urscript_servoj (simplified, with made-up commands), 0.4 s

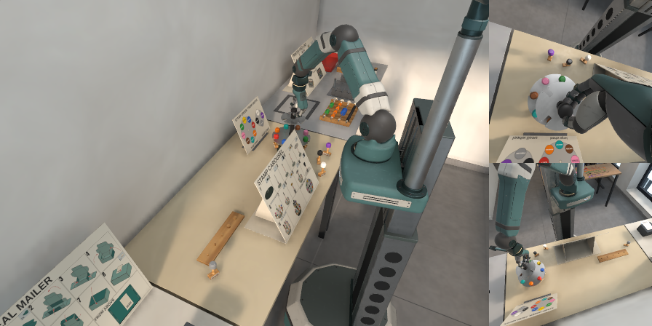R joints 55 46 88 45 169, 393 -485 253, 44 -42 -79, -58 55 -61, 21, tips 7 30 122, 25 65 125, 6 65 124. Torso joints 796. Base. Camera 232 1127 1139, 20 -77 -61, -97 -26 1
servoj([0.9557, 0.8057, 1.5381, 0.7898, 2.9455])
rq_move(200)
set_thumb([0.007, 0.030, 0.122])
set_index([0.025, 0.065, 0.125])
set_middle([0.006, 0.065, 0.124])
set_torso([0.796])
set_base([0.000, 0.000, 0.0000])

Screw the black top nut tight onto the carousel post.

servoj([0.9575, 0.8136, 1.5271, 0.8009, 2.9473])
rq_move(150)
set_thumb([0.012, 0.017, 0.123])
set_index([0.025, 0.076, 0.125])
set_middle([0.006, 0.077, 0.124])
set_base([0.000, 0.000, -0.0001])
